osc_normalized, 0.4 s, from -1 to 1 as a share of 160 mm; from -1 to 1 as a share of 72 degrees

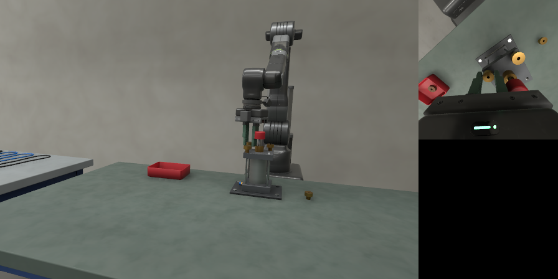R 383 -82 165, 0 0 -100, 48 88 0, 26. Base. Camera 1301 32 300, -95 -28 -14, -28 96 3

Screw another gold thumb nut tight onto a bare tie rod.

[-0.002, 0.000, -0.001, 0.000, 0.000, 0.006, 1.00, 0.000, 0.000, 0.000]
